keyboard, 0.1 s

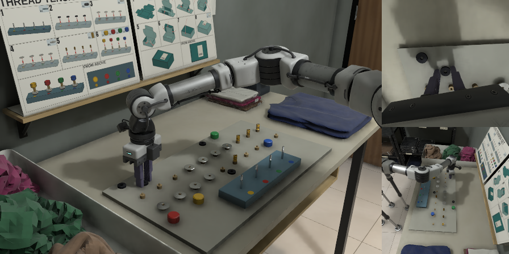R -127 571 936, -1 100 0, 51 0 86, 26. Base. Camera 597, 0 40 92, 100 0 0

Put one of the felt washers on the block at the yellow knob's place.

> x7
